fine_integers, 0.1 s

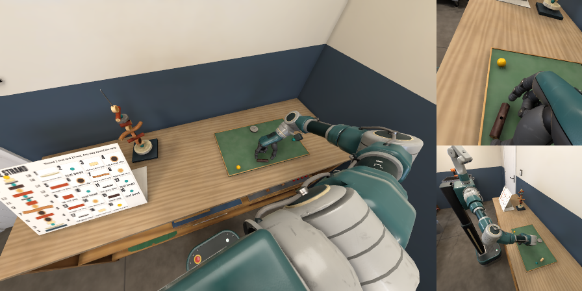R 345 -423 43, -32 19 -93, 51 86 0, 42, tips 15 7 124, 15 86 125, 7 43 74, -10 40 66, -21 39 59. Base. Head -28 55. Camera 116 -40 689, 51 -26 -82, -46 -89 0
34546,-42321,4333,-7249,-26730,-1438,4221,1501,739,12420,1501,8586,12528,656,4334,7424,-953,3996,6565,-2140,3894,5926,0,0,0,-4814,9553

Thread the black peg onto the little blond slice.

34430,-42071,3759,-7247,-26729,-1442,4225,1514,733,12420,1504,8601,12529,657,4335,7434,-956,4029,6499,-2124,3895,5930,-6,-9,0,-4804,9551
